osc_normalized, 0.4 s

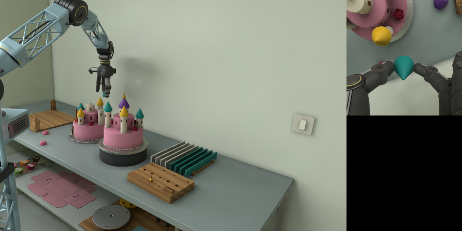R 829 -261 243, 1 -1 -100, 88 47 1, 35, tips 0 -30 176, 30 102 174, 0 27 178, -30 96 176. Base. Camera -906 -706 658, 96 1 -29, 3 -100 6

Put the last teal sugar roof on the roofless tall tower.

[-0.469, -0.036, 0.089, 0.000, 0.004, -0.760, 0.74, 0.000, 0.000, 0.000, 0.000, 0.000, 0.000, 0.000, 0.000, 0.000, 0.000, 0.000, 0.000, 0.000, 0.000, 0.000]
